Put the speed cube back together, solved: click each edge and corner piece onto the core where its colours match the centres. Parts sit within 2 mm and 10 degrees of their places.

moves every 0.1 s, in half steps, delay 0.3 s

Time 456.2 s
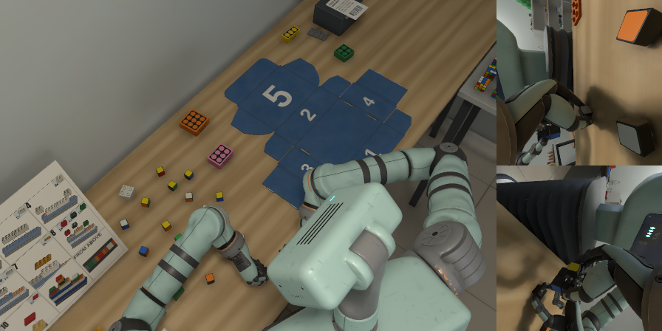C558 R518780357434570473536499407050t512508605i519570605m504570605e606748404 L503797357553582522462500593011t513479605i513447606m506462553e435769310

Rt501524496i500490499m500487497 Lm500500505
Rt502535491i499484498m500482495 L500496497m500500505
Rt504549482i498476496m499474492 L500494497i501501499m500500504
Rt506557472i497470493m499469488 L497482497m500500502
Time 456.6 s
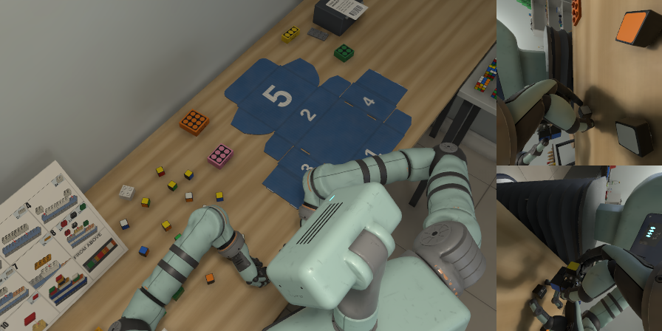C558 R518780357434570473536499407051t514507604i520571605m505570605e606748404 L503797357553582522462500593019t513483605i512439606m506463557e435769310

Rt506557471 L492462496m500500502
Ri498470492m499469487 L487454497497492505500
Rm499469488 L487462503492478512500
L484472508487468516500
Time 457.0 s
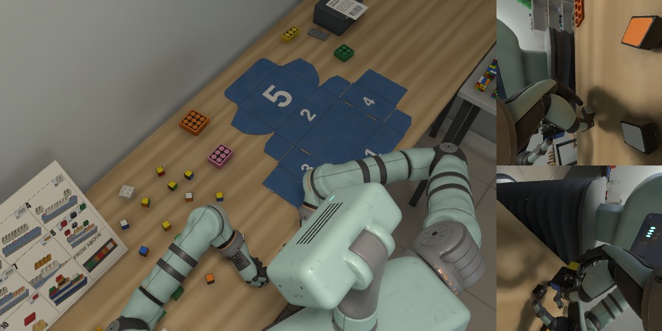C558 R518780357434570473536499407050t514508604i520570605m505570605e606748404 L503794357553582522462500593018t513482605i513440605m506464561e434768311

L483482514484460521500
L483490517481456524500
L483490517482454522500e491478508
Rt508555474i495473494m495470488 L481490518482452520500e491482505
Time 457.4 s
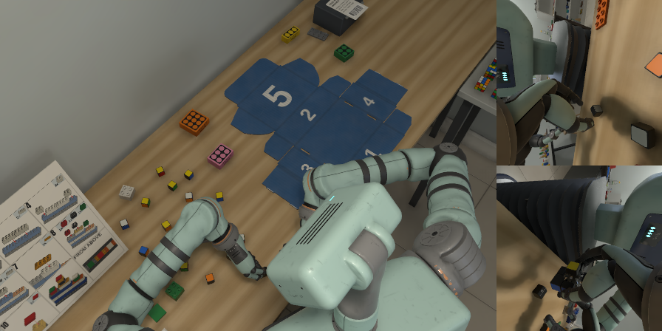C558 R518780357434570473536499407050t513508604i522570605m508570605e606748404 L499787359540588524445502584018t513482605i513440605m506464562e430762312

L480492519481450515500
Rt510557472i495471493m496468487 L478492520482450512500
L478492520482450510500
Rt508557470 L478494520482448507500
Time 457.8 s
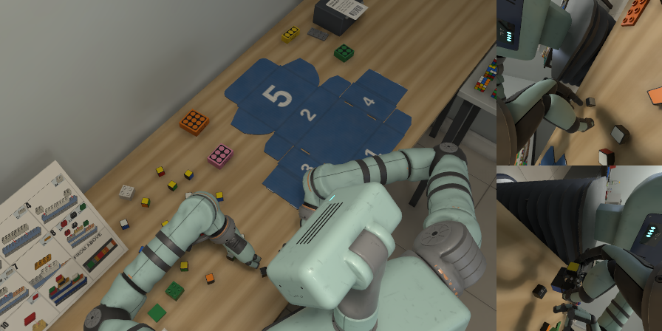C558 R518780357434570473536499407050t511508604i522570605m506570605e606748404 L494786363517596521419501558018t513482605i513440605m506464562e427757313

Rt505555473i498471493m500471489 L477494519484448505500
Rt503550479i498474495m500474491 L475494520488448504500
Rt503553476i498472494m500471490 L474496521491446502500
Rt504556472i498469492m501470488 L475496520493444501500
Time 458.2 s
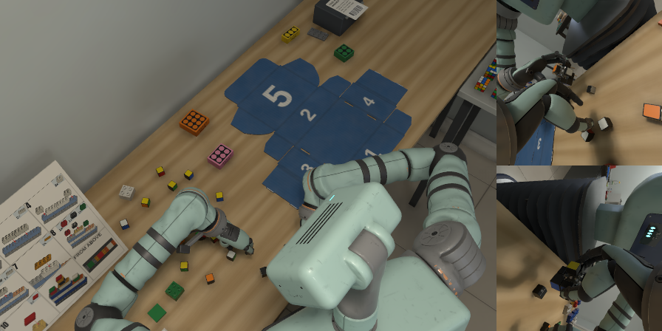C558 R518780357434570473536499407050t516508604i519570605m504569605e606748404 L488785368504599510402501522018t513482605i513440605m506464562e424752313

Rt504557471m501469488 L475496520496446501500e492504478
L475498520498446501500
Rt504556472i498470493 L475498520501444502500
Rt503552477i499473494m499472490 L474500519504448502500
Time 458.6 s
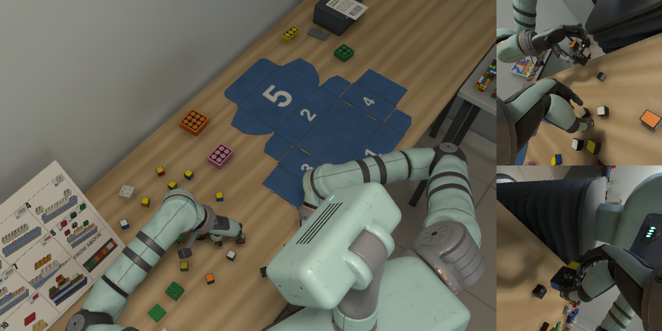C558 R518780357434570473536499407050t515508604i519570605m506570605e606748404 L482785372499600503402500480018t513482605i513440605m506464562e421750309

Rt502547483i499477496m499475492 L475500517505452503500
Rt503548482i499476496 L481498515505462503500
Rt506555473i498471493m499470488 L488496510504478502500
Rt506557472i498470493m500469488 L492498506501490502500
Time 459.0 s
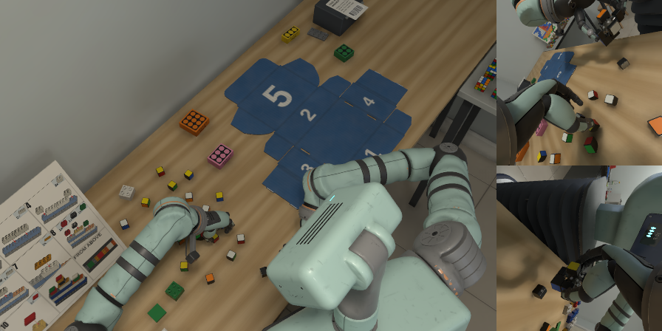C558 R518780357434570473536499407050t513508604i520570605m505570605e606748404 L476785377497600504418500442018t513482605i513440605m506464562e419751304

Rt507557471 L494498502
Rt506555474i498472494m501470489 L496496501500500500500
Rt506551479i497475495m499473490
L502498499
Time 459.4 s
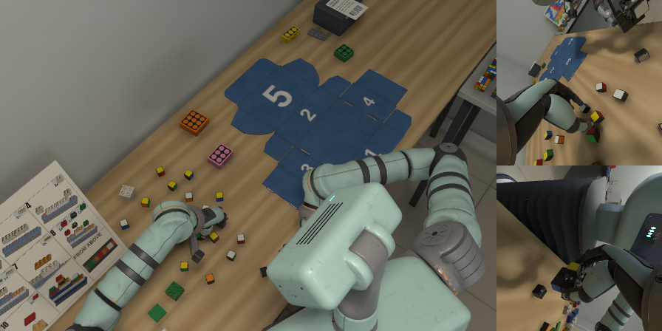C558 R518780357434570473536499407050t512508604i521570605m505570605e606748404 L473785380495600505428500430018t513482605i513440605m506464562e418751302

Rt509556473i496472493m497469488
Rt509557471i497471492m497468487
Rt510557471
Rt509554475i496473494m497470489
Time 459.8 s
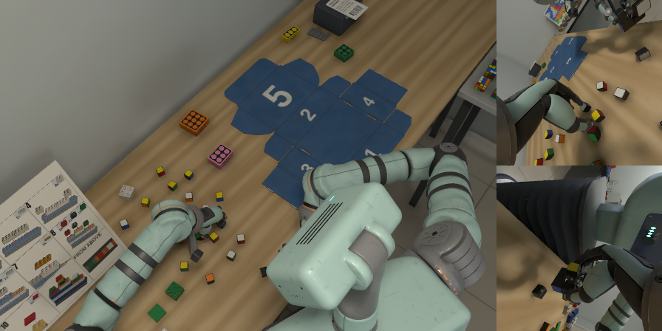C558 R518780357434570473536499407050t510508604i521569605m507570605e606748404 L473785380495600505428500430018t513482605i513440605m506464562e418751302

Rt508549480i497476495m502473491 L502496499
R500496497498500501500t507553477i498473494m503472490
Rt506556472i499470493m501470488 L502498499
R502498499500500500500t506557471i498470492m499469487
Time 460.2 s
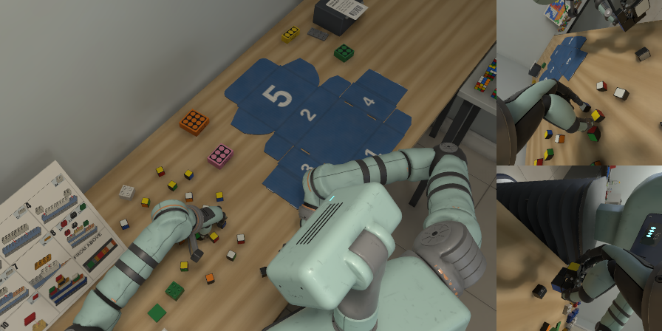C558 R518780357434570473536499407050t513508604i519570605m502570605e606748404 L473785380495600505428500430018t513482605i513440605m506464562e418751302

hold
R500500500t506555473i497471493m500470488
R498510507503498500500t506556473m499469488
R494522515503496500500t507557471i497470492
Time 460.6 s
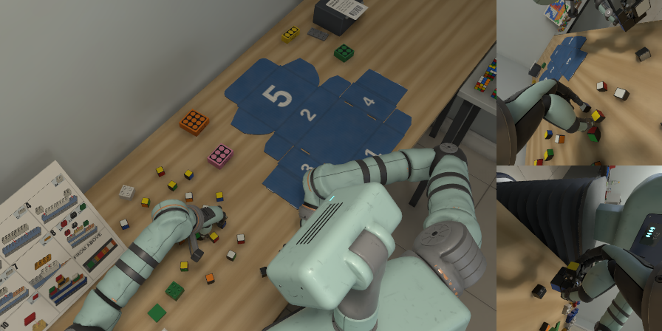C558 R518780357434570473536498407050t513508604i520570605m505570605e607749404 L473785380495600505428500430018t513482605i513440605m506464562e418751302

R486534521504496502500
R481542521506496501500
R479536509506496501500t505556473i500470493m503470488
R476524496t502551478i501473494m503474490
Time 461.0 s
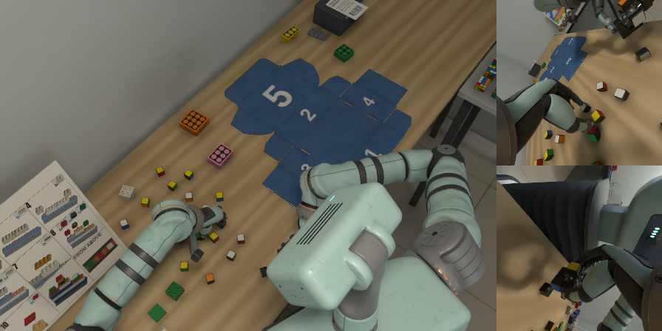C558 R516784359434570472538500408050t513508604i518570605m502569605e606750404 L473785380495600505428500430018t513482605i513440605m506464562e418751302

R478514489t500545484i501477496m502477492
R482506491t499539489i498482497m499480494
R488500494502500496500t500531493i498487499m499483496
R491496495504502489500t501523496i499491499m499487497
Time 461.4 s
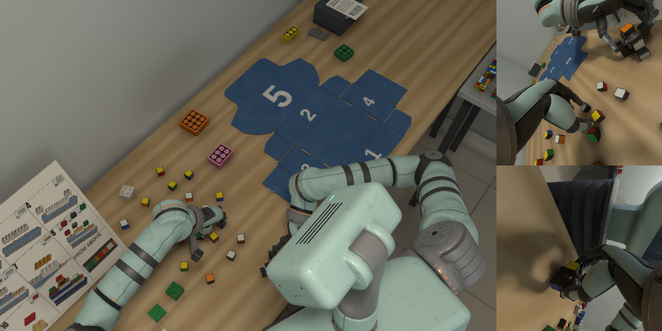C558 R511791361435571473541502409050t514508605i521570605m506570605e600754403 L473785380495600505428500430018t513482605i513440605m506464562e418751302

R489490493509502477500t502520498i499492500m499488498
R485484491514500463500t503528495i499488499m500485497 L502500499
R480482491517500455500t504542488i498481497m499478494 L500510497
R477484491519500451500t507556474i497472493m499470488 L500524497
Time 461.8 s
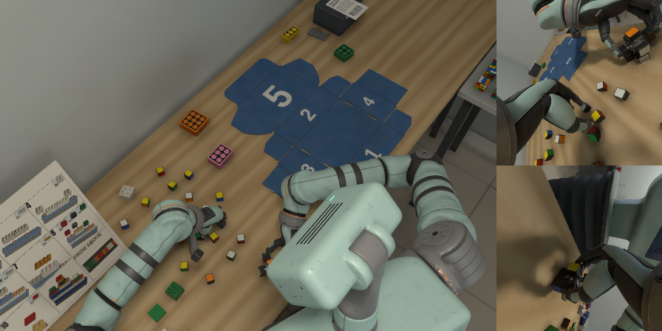C558 R509792360439575475540502408051t511507604i520570605m506570605e596755403 L473785380495600505428500430018t513482605i513440605m506464562e418751302

R476486489521500450500t508558471i497470492m499468487 L502536499
R477490488519500451500 L502540499t500497500i500501500
R481494490516500456500 L502532499t500495500i500504500
R485500491515500465500t509555474i497473494m494470489 L502518499t500495500
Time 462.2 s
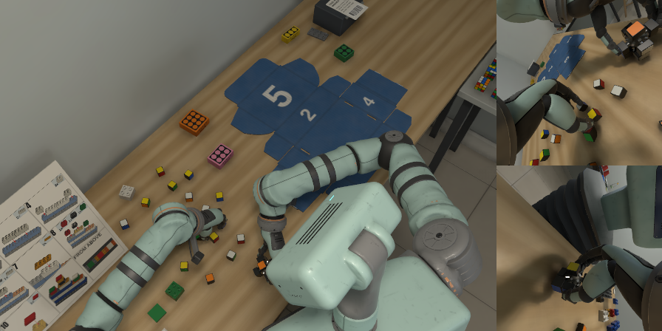C558 R505790358469594486540500408050t511508604i520570605m506570605e577743409 L473789380495600505428500430018t513482605i513440605m506464562e419752302

R491508495509500480500t510550480i496477496m493473491 L502506499t500495500
R497514497502502493500t510544486i497481497m494476493 L503500500t500495500i500503500
R503518500t509537490i498484498m498480495 Lt500496500i500503500
R504520502t502529494i499487498m500484497 L501496502t500495500i500503500
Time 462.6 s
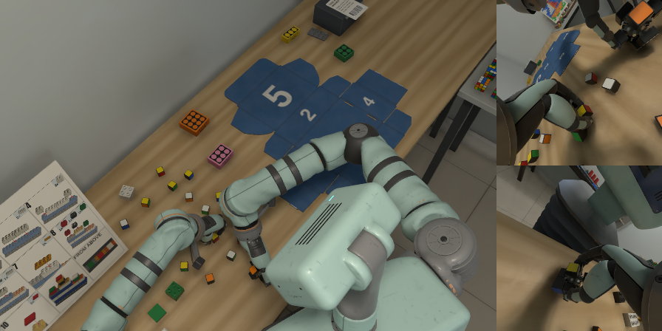C558 R501789357499600499540499408049t509508604i522569605m508570605e556732406 L473796380495600505428500431012t513478605i513443605m506464562e421757301

R503518500t499522497i499490499m500488498 L504484502504500502500t500495500i500504500
Rt500523496i498484499m500496500 L506472501505498503500t500497499i500502500
R502496499t503520496i498484499m500502501 L507462499506488511500t501494498i501506498m500500498e499492508
R503490497t504524495i497478498m500500501 L507460502510478515500t501490496i502510496m500500497
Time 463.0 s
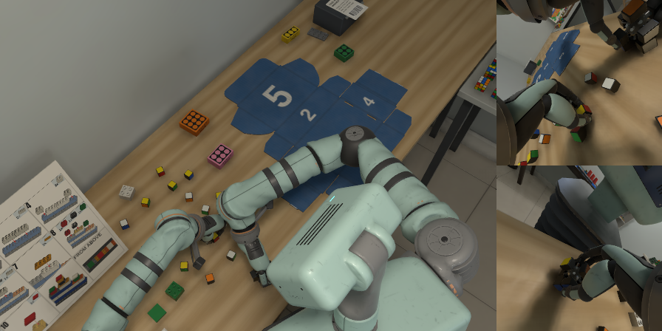C558 R501792357501600499539499408042t512512604i521575605m505559603e554733405 L473796380495600505428500430007t513474605i513445605m506464562e421757301

R504484499500500503500t505532491i497473496m500494498 L501472504512466518500i501510497
R506476501498500507500t507538486i496469494m500489496e512486508 L494488505512456521500t501489497i501510497m500500497
R511468504492498519500t507539485i496468494e538492518 L491492508513452523500m500500497
R519462508488498533500t507540485i496467493 L489494509513452525500
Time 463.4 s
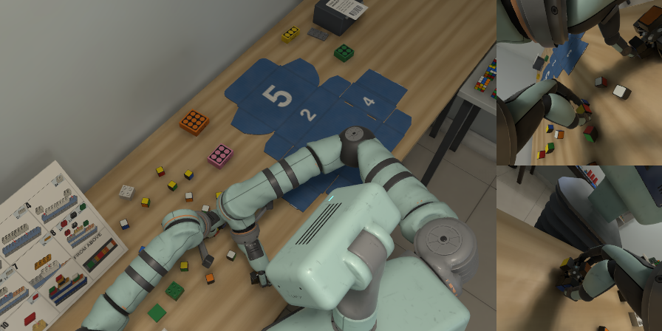C558 R501792357500600499539499408043t511513604i521575605m505560604e554733405 L474789381485598510437499422005t513473604i514446605m506464560e420755302

R524460514489502543500t507538486i497470495m500491497 L487494513512458531500t500490497m500500497
R523460522494506549500t506534489i498475497m500493498 L484492513513466538500
R520470530502510550500t506528492i498478498m501496499 L482492512513484544500
R514480540508516548500t505523495i497481499m501499500 L479492512511502545500t501490497m500500498
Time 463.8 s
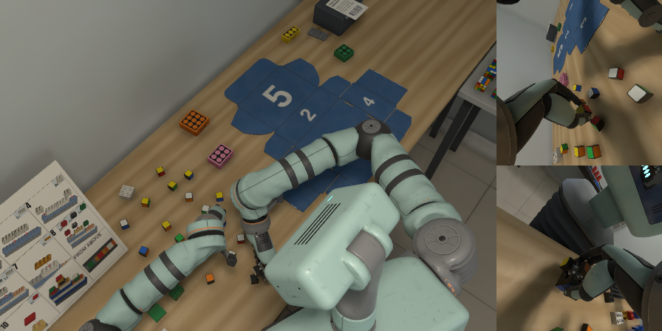C558 R503785358482598493540501408041t511513604i521575605m504559604e563732409 L470787383464593511469499405005t513472604i513446605m506463557e424758306

R512482547512522547500t505519496i497483499m501501500 L479494509513520541500
R512482552514524545500t504516497i497484499m500502500 L479496506512534537500
R511480564510528541500t503517497i498483499m500501500 L480496504512544531500m500499499
R512476575506534536500t503524494i497473496m500496499 L481496502513546525500
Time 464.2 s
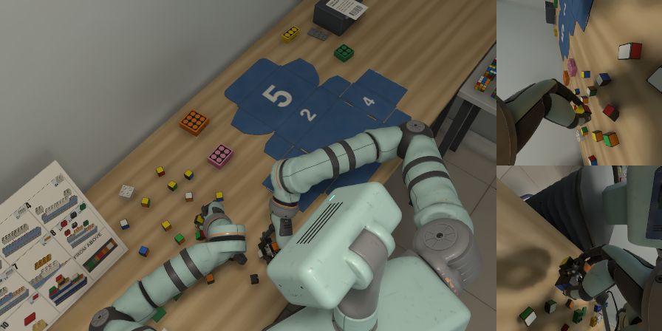C558 R506779367446584499527516405042t513513604i521576605m505560604e586736411 L465786387436575516476501403005t513472604i513446605m506463555e428760313

R510472582497540525500t504536488i497468494m500490497 L484496500510538518500e463450471
R509472583486544514500t505543483i497464493m500487496 L489496499506528513500
R509472578475542505500t505542483i497465493m500489496 L494498499502516506500
R507474569467538498500t505540484i497469494m500491497
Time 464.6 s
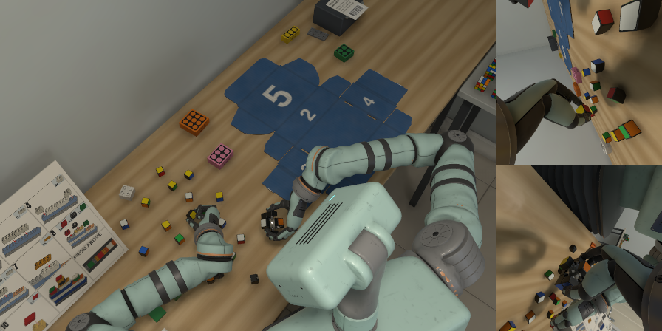C558 R508773383426565519498526404042t514513604i520575605m505559604e608740407 L460785389431557544446501416005t513472604i513446605m506463553e420751307

R503480552471530496500t504537487i497474496m500494498 L500496500500500500500
R502484534479520496500t503530491i498477497m500497499 L499496498
R501490514489510499500t503523495i498481499m501500500
Rt502517497i498483499m501502501
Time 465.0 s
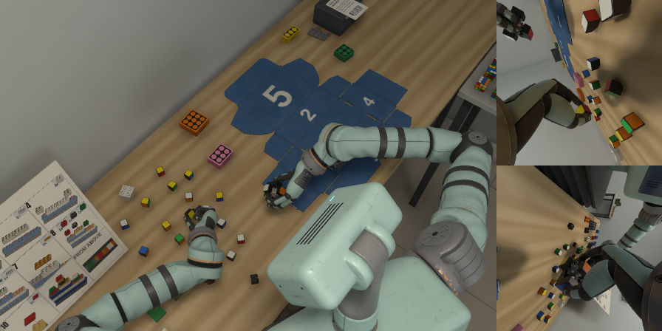C558 R509768400432568528468507406041t514513604i520575605m505558604e616737404 L459784389434553552438500422005t513472604i513446605m506462553e417746304

R500498497500502500500t502513498i498485500m501504501
Rt502512499i498486500
Rt503517497i498478498m500500499
R500498497503500500500t503529493i498473497m500493498
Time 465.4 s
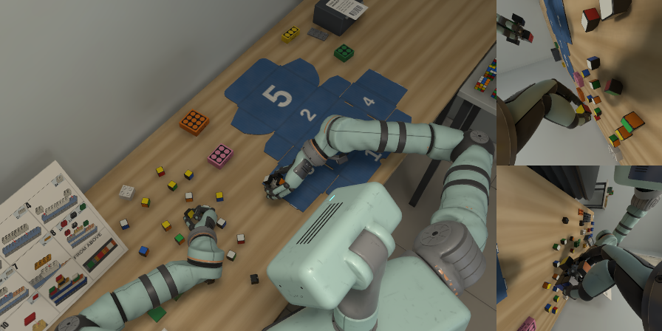C558 R509767403435571527461500408043t513513604i520576605m505560605e617736404 L459784389433553552438500421005t513472604i513446605m506462553e417746304

R495508491510504497500t505543483i497466493m499485495
R489522480517510489500t506550476i497462491m499483494
R480536470516518479500t507548477i497463491m500487495
R474546465510526471500t506545480i497468494m500489496
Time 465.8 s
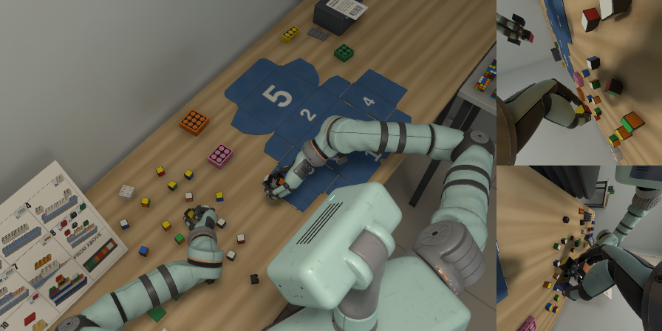C558 R509768403436571529460502408042t513512605i521575605m505559604e617736404 L459784389433553552438500421005t513472604i513446605m506462553e417746304

R473542470493528467500t506539485i496472495m500492497
R477536478475526466500t506532490i495476497m500495498
R480532482460522470500t505524494i496480498m500499499
R484528487453518474500t503515497i498486499m500501500
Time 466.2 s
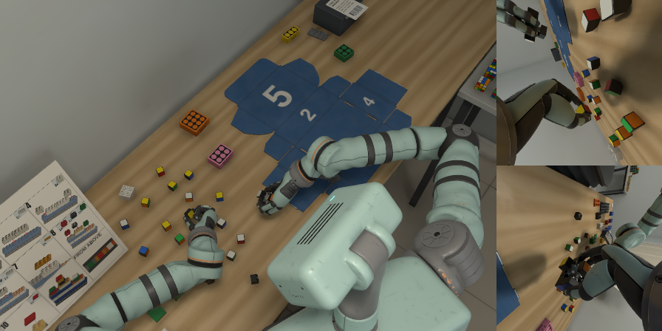C558 R505777397454577544449517416041t512514605i522575605m505559604e609735407 L459784389433553552438500421005t513472604i513446605m506462553e417746304

R487526487455516477500t500505499i500495500m500500501
R488528489461514480500t498500500i501499500m500499500
R491528492472510484500t499499500i501500500m500501500
R494528492486506489500t499499500i500501501
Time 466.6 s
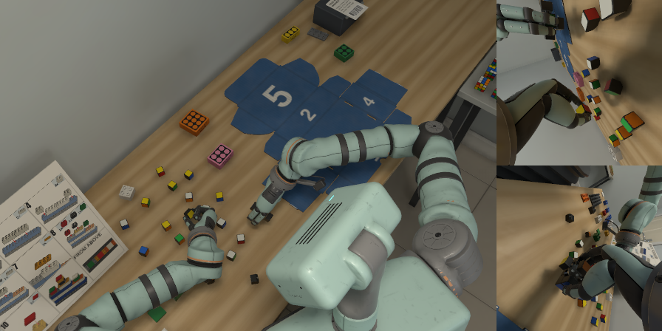C558 R502785394480595523438506421043t514514605i520577605m505560604e596736410 L459784389433553552438500421005t513472604i513446605m506462553e417746304

R496518495495504494500t500499500i500502501m500503500
R500508497t500495499i500505500m500507500
Rt500489499i500509499m500513500
Rt500486500i499510499m500517501
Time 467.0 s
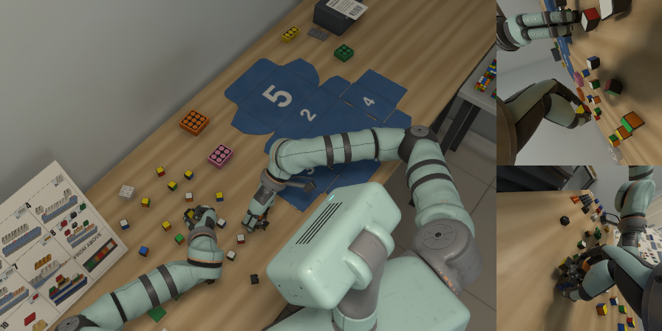C558 R500792391492599506433499425047t513511605i521579605m505561605e589740410 L459784389433553552438500421005t513472604i513446605m506462553e417746304

Rt500488500m500516500
hold
hold
Ri500501500
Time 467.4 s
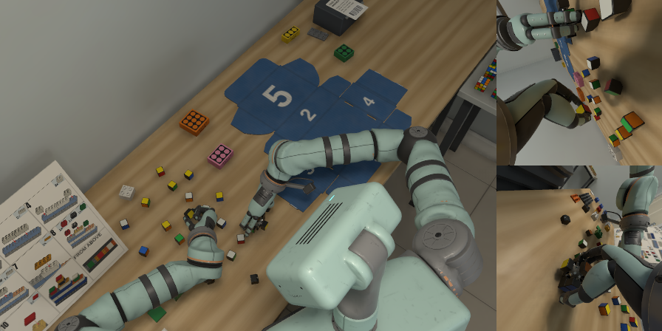C558 R500793391492600506433499426071t512499604i521589604m505576605e589740410 L459784389433553552438500421005t513472604i513446605m506462553e417746304

Ri500501500
Ri500499500
Ri500497501
Ri500497501
Ri500499500
R502496499
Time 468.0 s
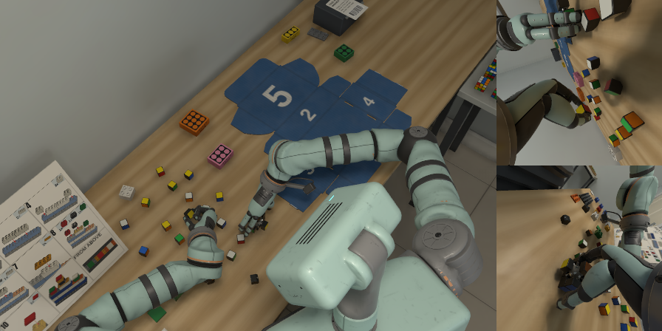C558 R500793391492600506433499426078t512495604i520588605m505583605e589740410 L459784389433553552438500421005t513472604i513446605m506462553e417746304

R502490499t500501500
R502480499498500501500t500503500m500498500
R500466497497506503500i500501499
R500458497497514505500i500501499
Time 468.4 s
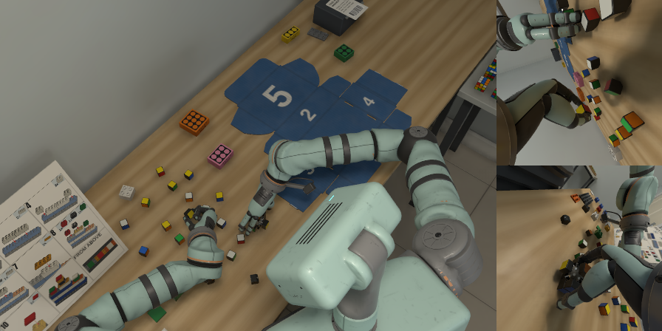C558 R500793391492600506433499426076t512495604i520583606m505583605e589740410 L459784389433553552438500421005t513472604i513446605m506462553e417746304

R502464499490528510500i500502498
R503478497486540514500i501503498
R506486498484548515500i501503498
R504488499487552516500i501504498
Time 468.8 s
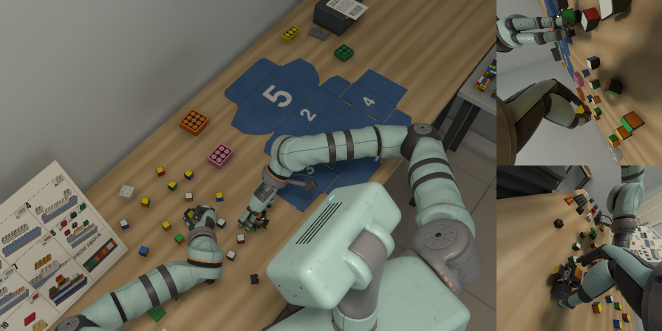C558 R500787391490599505429496429070t513498604i519580607m505581605e591737411 L459784389433553552438500421005t513472604i513446605m506462553e417746304

R503490497492554512500i500504498
R502490493494554508500i500504498
R501488492495554504500i500504498
R501486494494556499500i500504498
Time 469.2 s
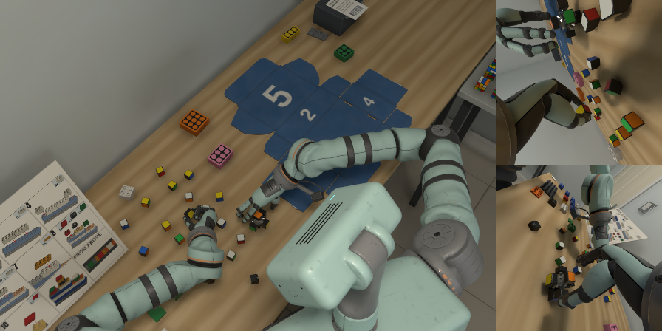C558 R500783391480598499411481459070t513498604i520579607m505581605e601738409 L459784389433553552438500421005t513472604i513446605m506462553e417746304

R499486496493556495500
R497486497495556491500i501504498
R497486497494554487500i501504498
R497488497490552482500i501503498
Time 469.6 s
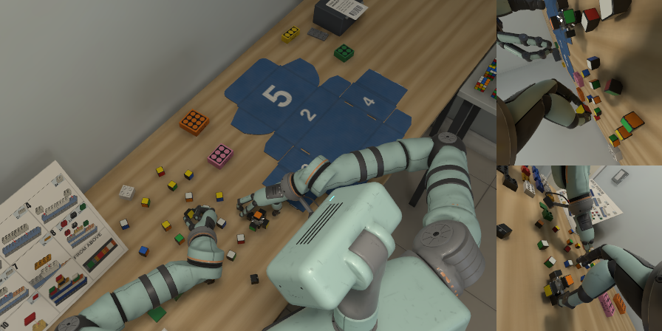C558 R500781390478597504403478500070t512498604i520579607m505581605e604743407 L459784389433553552438500421005t513472604i513446605m506462553e417746304

R497490497488548482500i500503498
R497488497489544483500i500503498
R500490497493530488500i500504498
R502494496496514493500i500504498
